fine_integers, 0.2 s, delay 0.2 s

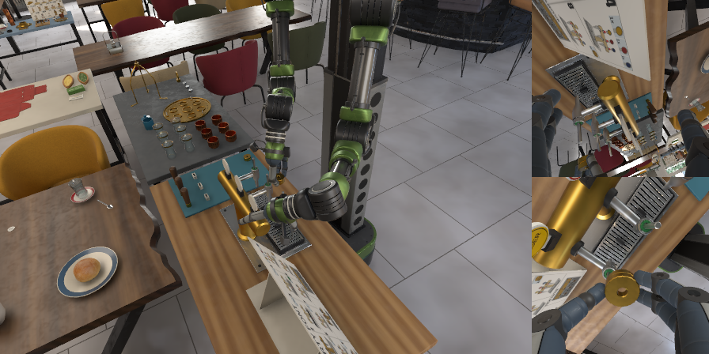R 441 215 287, -6 -4 -100, -81 -59 7, 29, tips 0 -23 145, 12 23 146, -12 23 146. L 584 360 293, 7 -54 -84, 83 -44 35, 126, tips 0 75 146, 12 -74 147, -12 -74 147. Base. Camera 893 893 1003, -39 -65 -66, -82 57 -8
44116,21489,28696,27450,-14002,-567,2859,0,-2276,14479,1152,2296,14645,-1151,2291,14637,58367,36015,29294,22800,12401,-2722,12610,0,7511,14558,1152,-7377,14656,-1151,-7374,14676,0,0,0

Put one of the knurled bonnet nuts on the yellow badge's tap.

44667,24151,26427,27764,-13615,-617,1386,0,-843,14038,1151,1065,14278,-1151,1067,14282,58364,35979,29301,22800,12398,-2724,12610,0,7529,14507,1152,-7384,14650,-1151,-7445,14675,-14,4,1
